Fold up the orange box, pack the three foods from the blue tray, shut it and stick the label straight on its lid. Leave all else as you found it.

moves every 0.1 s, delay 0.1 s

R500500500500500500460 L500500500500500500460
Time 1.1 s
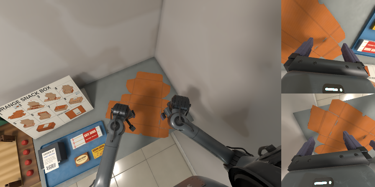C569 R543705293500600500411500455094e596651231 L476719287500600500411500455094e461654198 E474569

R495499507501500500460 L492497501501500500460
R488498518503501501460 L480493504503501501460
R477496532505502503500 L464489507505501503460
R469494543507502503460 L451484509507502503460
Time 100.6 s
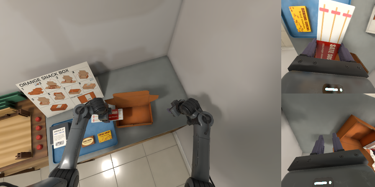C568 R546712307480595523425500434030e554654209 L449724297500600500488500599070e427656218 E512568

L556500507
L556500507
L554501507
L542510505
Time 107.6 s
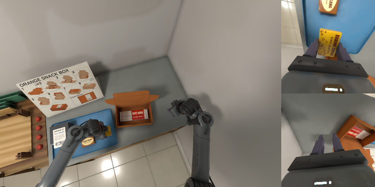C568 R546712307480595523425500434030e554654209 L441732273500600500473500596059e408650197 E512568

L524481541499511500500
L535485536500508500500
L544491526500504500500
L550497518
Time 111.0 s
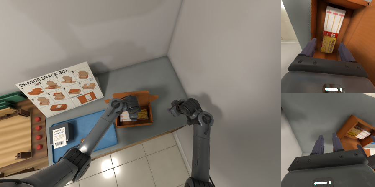C568 R546712307479595523425500434030e554654209 L485724299501600500486500599074e434655231 E512568

L443500482500497501500
L443501482
L444502480499497500500
L445504476499496500500
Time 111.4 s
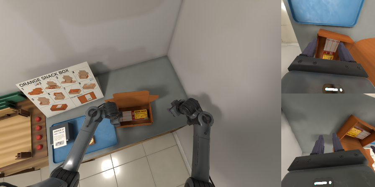C568 R546712307479595523425500434030e554654209 L459724291500600501482500598070e426656215 E512568

L448507471500496500500
L451509467500496501497
L453510464500495501497
L455511463500495500500e471483464
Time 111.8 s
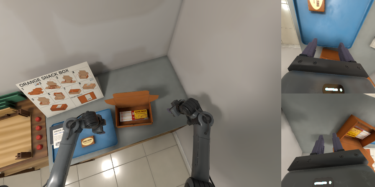C568 R546712307479595523425500434030e554654209 L436727278500600500476500597070e418653199 E512568

L455512463500495500500e473481466
L458514465500495500500e473480470
L471518476500497500500
L486521488
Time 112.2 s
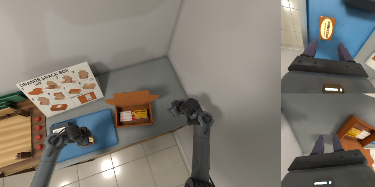C568 R546712307479595523425500434030e554654209 L416732261500600500468500595067e406645184 E512568

L496514497
hold
hold
L500500500
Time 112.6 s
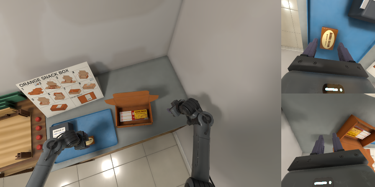C568 R546712307480595523425500434030e554654209 L412738258500600500468500595067e401643183 E512568

L500502500
L499509500
L499516499500499500497
L500518500
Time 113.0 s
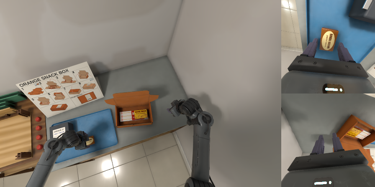C568 R546712307480595523425500434030e554654209 L412741258500600500467500594067e401643184 E512568

L501515500
L500510501
L500506500500500500497
hold
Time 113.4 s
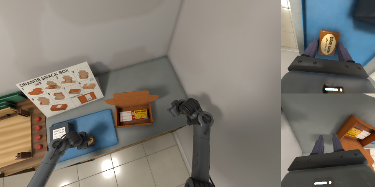C568 R546712307480595523425500434030e554654209 L412747258500600500467500594061e400643187 E512568

L500500500500500500497
L500500500
L500500500500500500497
hold
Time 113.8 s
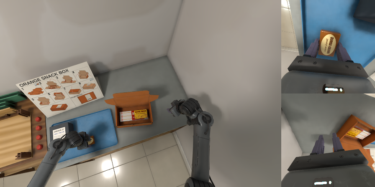C568 R546712307480595523425500434030e554654209 L412747258500600500467500594055e400643187 E512568

L500500500500500500497
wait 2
L500499500
L500493500
L500485500
L500476500
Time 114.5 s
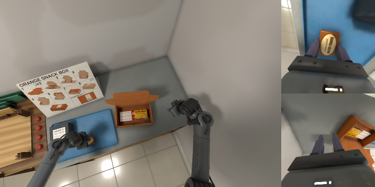C568 R546712307480595523425500434030e554654209 L412745258500600500467500594055e400643186 E512568

L500471500
L499481500
hold
hold
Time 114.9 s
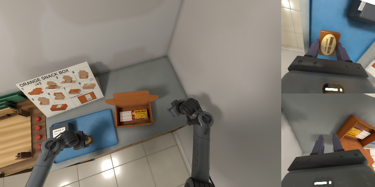C568 R546712307479595523425500434030e554654209 L412736258500600500467500594055e402642183 E512568

hold
L508496509500502500500
L516491519500504500500e511510513
L526487530500507500500e518516522
L533485536500508500500e524519530
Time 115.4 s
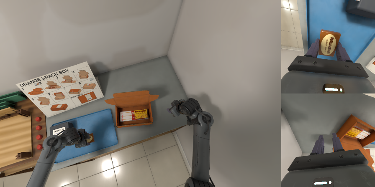C568 R546712307480595523425500434030e554654209 L415734262500600500470500595055e404645186 E512568

L535484539500509500500e530520535
L536484539500509500500
L539486536500507500500
L543489532500505500500
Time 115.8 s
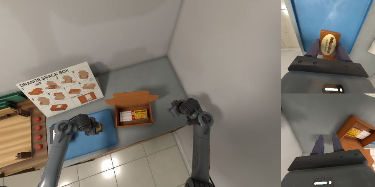C568 R546712307480595523425500434030e554654209 L430727279500600500483500599055e416653201 E512568

L547494527500503500500
L550497523500502500500
L550499520
L550500519
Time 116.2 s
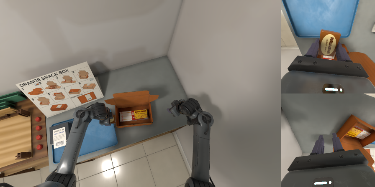C568 R546712307480595523425500434030e554654209 L451724292500600500489500599055e426656215 E512568

L550502519
L546506517
L530517511
L512528504
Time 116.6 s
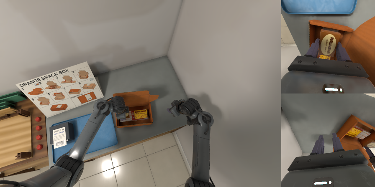C568 R546712307480595524425500434030e554654209 L473725300500600500489500599055e430655229 E512568

L501530500
L499527500
L500521500
L500516500500500499517
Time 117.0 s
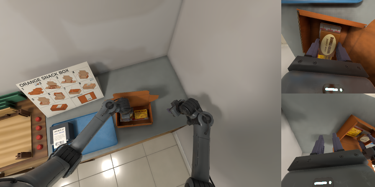C568 R546712307480595523425500434030e554654209 L476738301500600500488500599055e426653237 E512568

L499509500
hold
L500500500
hold
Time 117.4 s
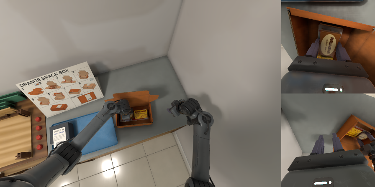C568 R546712307480595523425500434030e554654209 L476742301500600500488500599055e426653239 E512568

hold
hold
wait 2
R498498502500496499500 L501487499501499498500
R495495504500491498500 L502473498502498496496
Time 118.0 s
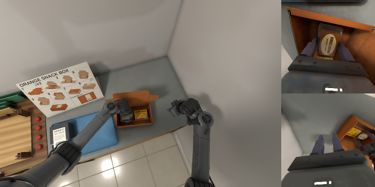C568 R546712307480595523425500434030e554654209 L476742301501600500488500599072e426653239 E512568

R492493507501486497500 L501460498504497492500
R490492508502483496500 L499453498506496487484
R489491508501482496500 L494464498508495482500
R489490509501481496500 L490479499509493478487
